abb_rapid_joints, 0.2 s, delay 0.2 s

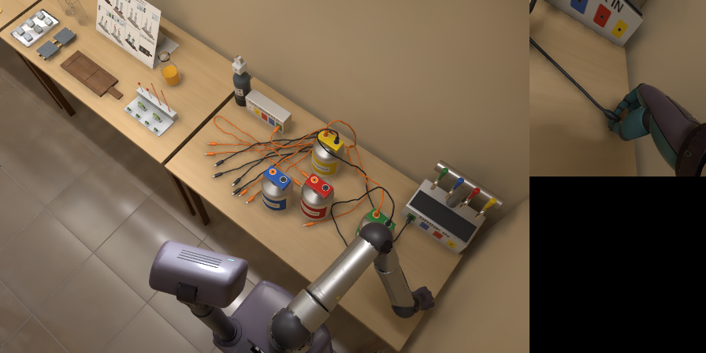R joints 7 80 -35 99 -33 -40 53, 483 -271 796, -1 -2 -100, 92 -40 0, 4, tips 18 33 124, 16 59 124, 7 45 62, -10 43 55, -22 42 50. Torso joints 815. Base. Camera -78 -83 2588, 31 29 -91, 63 -77 -4
MoveAbsJ [6.9,79.5,-34.5,99.3,-32.5,-40.3,53.4], vmax, fine, tool0;
g_MoveTo 4.0;
Set_thumb [17.5,33.2,123.9];
Set_index [15.8,59.2,124.4];
Set_middle [6.9,45.2,62.5];
Set_ring [-9.8,42.8,55.3];
Set_little [-22.1,41.7,50.3];
Set_torso [815.4];
Set_base [0.0,0.0,0.0];

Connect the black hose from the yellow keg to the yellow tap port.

MoveAbsJ [6.6,79.8,-35.1,99.5,-32.1,-40.3,53.1], vmax, fine, tool0;
g_MoveTo 0.0;
Set_thumb [17.5,43.7,120.8];
Set_index [17.8,47.2,120.4];
Set_middle [6.9,45.3,62.5];
Set_ring [-10.0,42.2,55.8];
Set_little [-21.8,41.7,50.2];
Set_base [0.1,0.0,0.0];
